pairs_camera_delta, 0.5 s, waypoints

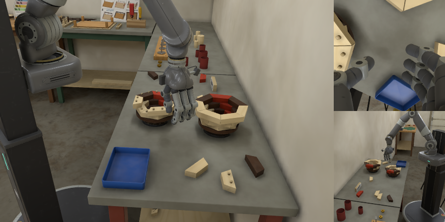R 31 4 966, -1 89 47, 54 40 -74, 56, tips 0 -41 176, 30 38 178, 0 38 178, -30 38 178. Base. Camera 610, 3 -87 -49

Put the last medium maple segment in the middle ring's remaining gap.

position x=+96 y=+91 z=-97 rotation rx=+1.8 ry=-29.1 rz=-15.7 grip=+1 thumb thumb_x=+0 thumb_y=+0 thumb_z=+0 index index_x=+0 index_y=+0 index_z=+0 middle middle_x=+0 middle_y=+0 middle_z=+0 ring ring_x=+0 ring_y=+0 ring_z=+0 | base forward=+0 left=+0 turn_left=+0.0
